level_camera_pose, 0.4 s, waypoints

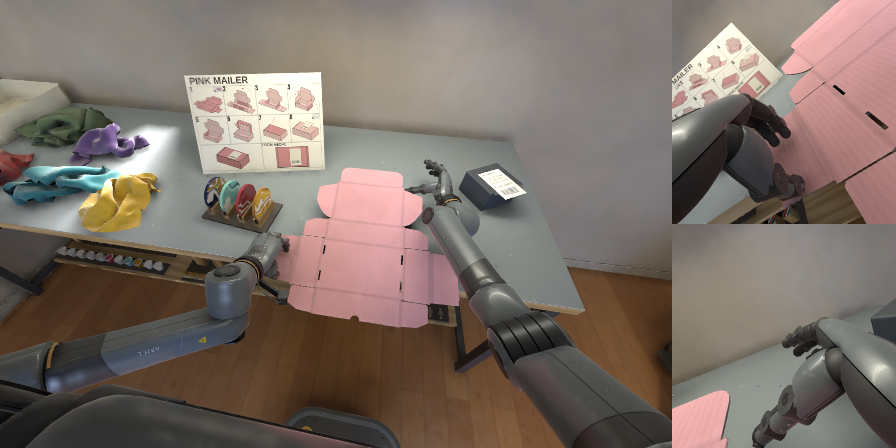R 257 556 653, -59 40 70, 64 -30 71, 96, tips 17 -13 122, 29 106 123, 6 108 125, -18 107 121. L -146 586 370, 4 95 30, -16 31 -94, 50, tips 17 -14 123, 27 -80 125, 6 -80 125, -16 -80 121. Base. Head 10 50. Camera 608, 0 77 64, 100 0 0
R564639413441540570564470571096t500500500i500500500m500500500r500500500 L464647342504595530484531406050t500500500i500500500m500500500r500500500 B500500500 E500500

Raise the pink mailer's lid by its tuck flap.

R554639415441541570564470571096 L463647343505595531483531406050 E503500
